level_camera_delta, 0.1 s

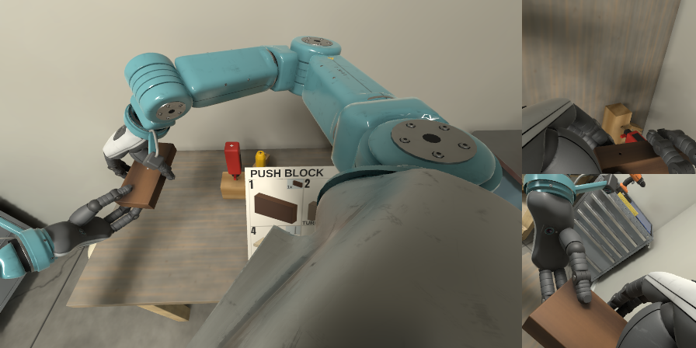R -244 335 290, 0 99 12, -100 -1 9, 83, tips 16 -3 124, 22 94 125, 4 95 125. L -264 349 244, 65 -18 74, -1 -97 -23, 20, tips 15 -28 124, 19 -63 125, 4 -63 125. Base. Head -55 49. Camera 629, 0 76 65, 100 0 0

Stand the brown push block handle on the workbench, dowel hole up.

R500500500500500500508t500497500i500505500m500505500 L500499500500500500485t504464484i501527488m500512495
